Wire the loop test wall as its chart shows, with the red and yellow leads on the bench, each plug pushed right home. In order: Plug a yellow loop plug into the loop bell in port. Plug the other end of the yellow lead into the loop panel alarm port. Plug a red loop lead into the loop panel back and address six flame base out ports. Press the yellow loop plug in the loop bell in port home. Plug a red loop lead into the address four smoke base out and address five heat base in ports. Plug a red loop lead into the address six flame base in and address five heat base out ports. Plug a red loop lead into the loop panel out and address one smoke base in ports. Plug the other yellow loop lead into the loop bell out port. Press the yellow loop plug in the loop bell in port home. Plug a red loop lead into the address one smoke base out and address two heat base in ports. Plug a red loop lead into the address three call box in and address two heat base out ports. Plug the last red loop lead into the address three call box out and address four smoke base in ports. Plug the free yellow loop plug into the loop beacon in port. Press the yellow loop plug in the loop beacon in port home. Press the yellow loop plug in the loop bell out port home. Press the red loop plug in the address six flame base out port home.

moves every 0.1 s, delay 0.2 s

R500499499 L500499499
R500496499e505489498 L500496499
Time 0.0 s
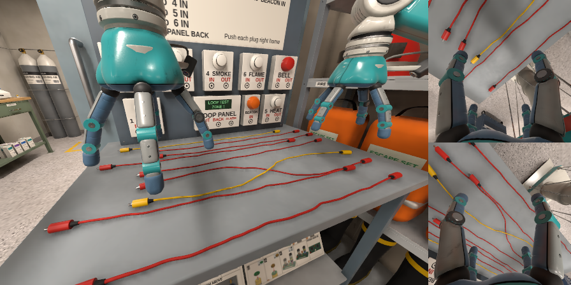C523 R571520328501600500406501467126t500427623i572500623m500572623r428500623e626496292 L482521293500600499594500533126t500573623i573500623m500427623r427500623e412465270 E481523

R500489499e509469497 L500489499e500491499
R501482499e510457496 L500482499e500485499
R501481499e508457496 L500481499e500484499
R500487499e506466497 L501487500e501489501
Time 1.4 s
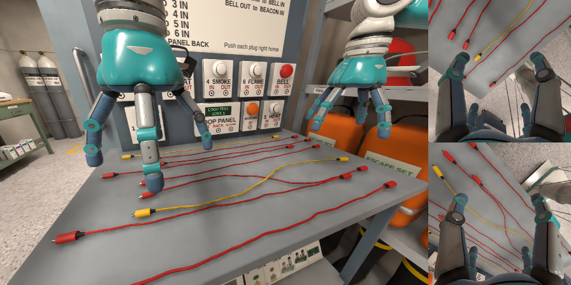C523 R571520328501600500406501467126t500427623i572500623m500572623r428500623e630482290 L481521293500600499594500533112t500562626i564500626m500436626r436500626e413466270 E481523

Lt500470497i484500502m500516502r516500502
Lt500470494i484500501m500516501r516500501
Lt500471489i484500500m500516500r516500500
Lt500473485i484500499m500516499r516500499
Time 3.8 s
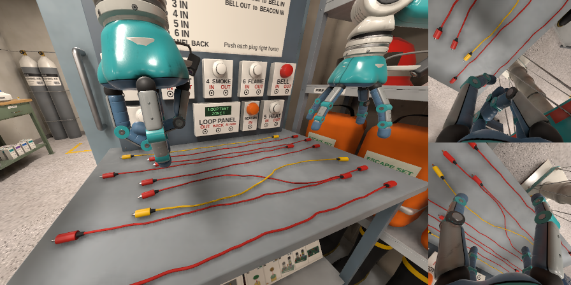C523 R571520328501600500406501467126t500427623i572500623m500572623r428500623e630482290 L486520288512599492594491532000t500479584i517500624m500503607r483500624e411464269 E481523

L521490484492499484500t500498500m500509490e495492497
L523487484491498482500t500498499m500509490e492493496
L524484485490496480500m500508490e493493496
L526479487490494479500m500508490e492490495
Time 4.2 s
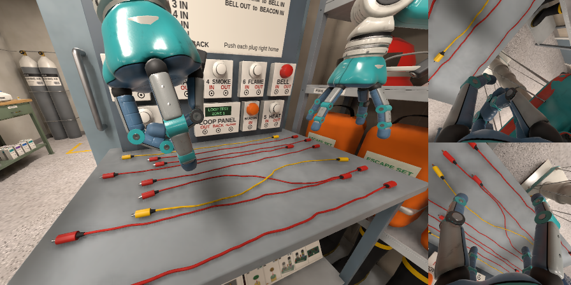C523 R571520328501600500406501467126t500427623i572500623m500572623r428500623e630482290 L496516282534592481590474535000t500478583i517500624m500504604r483500624e409461268 E481523

L526475490490491478500t500499502m500508490e492491495
L525471495491489477500m500508490e490492494
L523469502491486476500t500499503m500508490e489491493
L521466509491482476500m500508490e491490493
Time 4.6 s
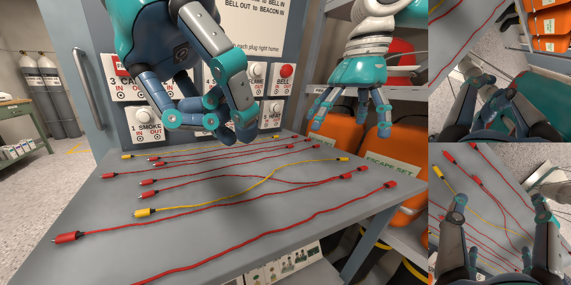C523 R571520328501600500406501467126t500427623i572500623m500572623r428500623e630482290 L507506278564573476572453551000t500478582i517500624m500504601r483500624e406457266 E481523

L517465518491478478500m500507490e489489492
L511465526492475479500m500507490e490489492
L503468534493472480500t500499503e491490492
L494472542493469483500t500500502e490490491
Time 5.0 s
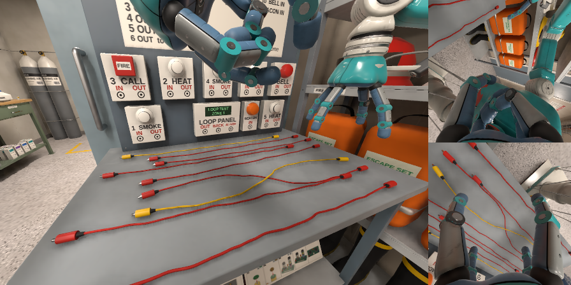C523 R571520328501600500406501467126t500427623i572500623m500572623r428500623e630482290 L515491286589545493535443574000t500477581i517500624m500504600r483500624e402452263 E481523

L485477547493466486500
L476484549491463488500t500500503
L467491548487460490500m500507490e491492491
L458499545484459491500t500499504m500507490e491495492
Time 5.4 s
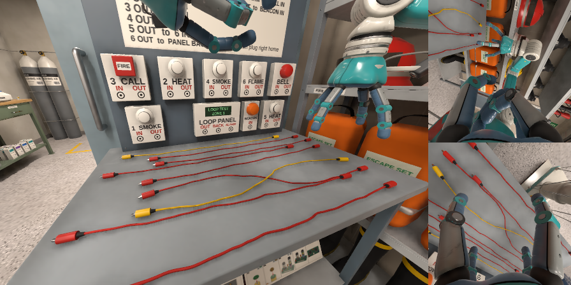C523 R571520328501600500406501467126t500427623i572500623m500572623r428500623e630482290 L509482307590527535482450585000t500477581i517500624m500504599r483500624e398447258 E481523

L449510539482459494500m500507490e491496492
L442517532482459497500m500507490e491496492
L438524521481460501500m500507490e492496492
L434529509480461504500m500507490e493496492
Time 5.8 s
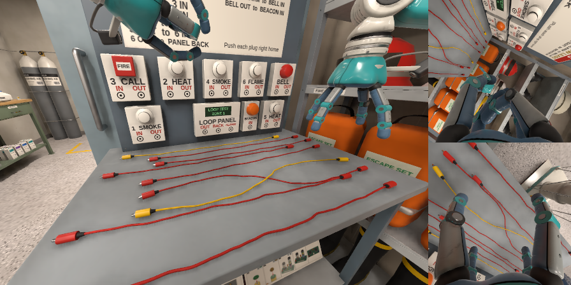C523 R571520328501600500406501467126t500427623i572500623m500572623r428500623e630482290 L487486325559534573431474568000t500477581i517500624m500505598r483500624e394445255 E481523

L433532496479463506500t500500504e493496492
L434531485479465508500t500500503m500507490e494496493
L436530475478467510500e494496493
L441527467478470511500e495496494
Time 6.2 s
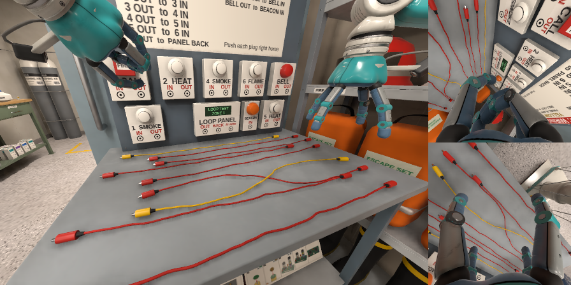C523 R571520328501600500406501467126t500427623i572500623m500572623r428500623e630482290 L457500325511561578406481528000t500477581i517500624m500504598r483500624e390444251 E481523

L446522460478473512500t500500504m500507490e496496494
L452516456478476513500e495497494
L457511453478479513500e497498495
L463506454480481512500e496497495
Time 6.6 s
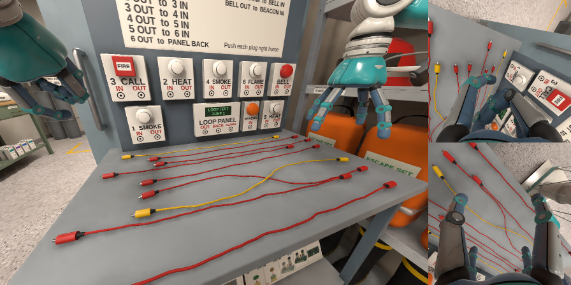C523 R571520328501600500406501467126t500427623i572500623m500572623r428500623e630482290 L433510308472581551405468498000t500477580i517500624m500505597r483500624e387442248 E481523

L469502456481484511500e497498496
L474498459482487511500t500500505e497499496
L479495462484489510500t500500504e498499497
L483494468486491508500t500500503e498499497
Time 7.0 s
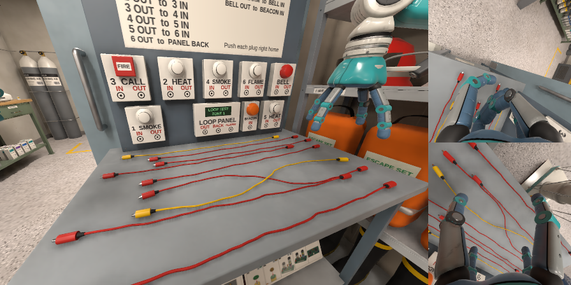C523 R571520328501600500406501466126t500427623i572500623m500572623r428500623e630482290 L417512286447584514415449488000t500477581i517500624m500505597r483500624e385441245 E481523

L487493473488492507500e499499498
L490493478490494506500
L493494484493496504500t500500504
L496496490495498503500
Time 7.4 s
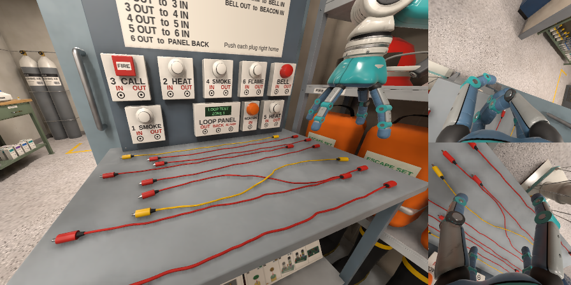C523 R571520328501600500406501467126t500427623i572500623m500572623r428500623e630482290 L412509275439579496421439488000t500477580i517500624m500505597r483500624e385441244 E481523

L498498494t500500505
L500499498499499500500
hold
hold
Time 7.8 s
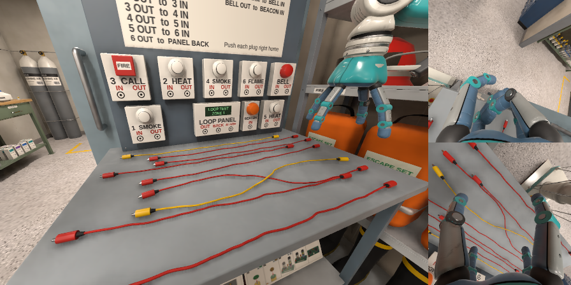C523 R571520328501600500406501467126t500427623i572500623m500572623r428500623e630482290 L410509272438578491423437489000t500477580i517500624m500505596r483500624e384440244 E481523

Rt500503500i500500499m500500499r500500499 Lt500500504
Rt500505501i493500502m500493502r507500502 Lt500500503
Rt500524506i485500504m500485504r515500504
Rt500524505i485500504m500485504r515500504
Rt500525504i484500503m500484503r516500503 Lt500500504
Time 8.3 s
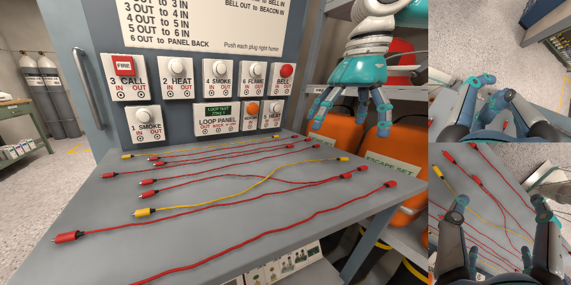C523 R571520328501600500406501467109t500441627i564500626m500564626r436500626e630482290 L410509272438578491423437489000t500477580i517500624m500505597r483500624e384440244 E481523

Rt500529498i484500502m500484502r516500502
Rt500530494i484500501m500484501r516500501 L500498499t500500505
Rt500530490i484500500m500484500r516500500
Rt500527486i484500499m500484499r516500499
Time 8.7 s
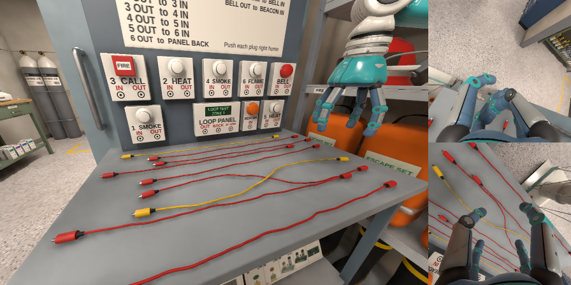C523 R571520328501600500406501467055t500477625i545500628m500545628r455500628e630482290 L410509272438578491423437489000t500477580i517500624m500505596r483500624e384440244 E481523

Rt500525483i485500498m500485498r515500498
Rt500520483i485500497m500485497r515500497 Lt500500504
Rt500516486i485500496m500485496r515500496 Lt500500503
Rt500513489i487500497m500485496r513500497
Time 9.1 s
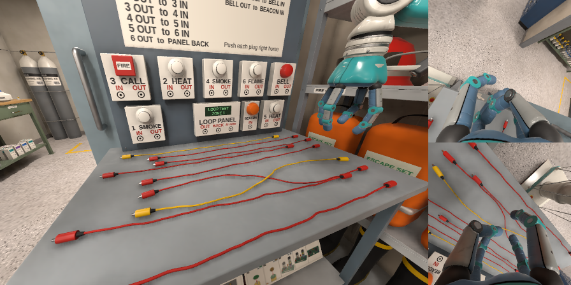C523 R571520328501600500406501467012t500504608i530500626m500530626r470500626e630482290 L410509272438578491423437489000t500477580i517500624m500505597r483500624e384440244 E481523

Rt500512486m500486495
R500498499t500510484m500486494 Lt500500504
Rt500506489m500487493
Rt500503493m500487493 Lt500500505
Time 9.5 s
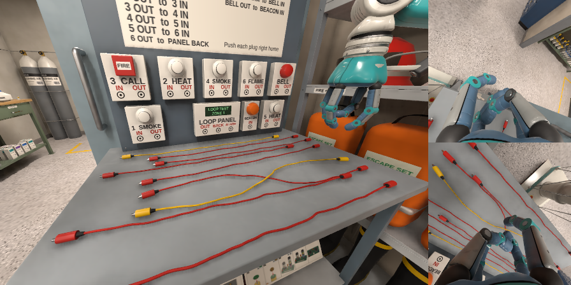C523 R571520328501600500406501467000t500520592i517500623m500513621r483500623e630482290 L410508272438578491423437489000t500477580i517500624m500505597r483500624e384440244 E481523

R501498499t500501496m500488492
Rm500488492 Lm500506490
Rm500489491
R499499499t500501498m500489491 Lt500500504
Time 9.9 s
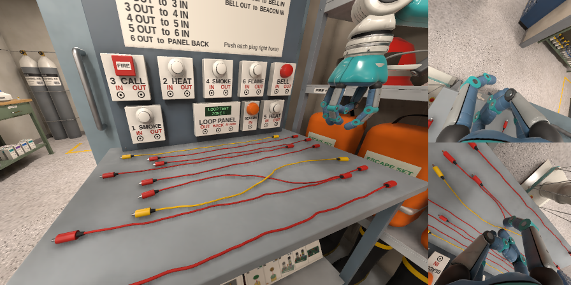C523 R571519328501600500406501467000t500522585i517500623m500503614r483500623e630482290 L410508272438578491423437489000t500477580i517500624m500505597r483500624e384440244 E481523

R497499498500498501500m500489491 Lt500500503
R494500497499496503500m500490490e500499500
R490501495498493504500t500502500m500490490e498498502
R485501494497490506500m500490490e499499502 Lt500500504
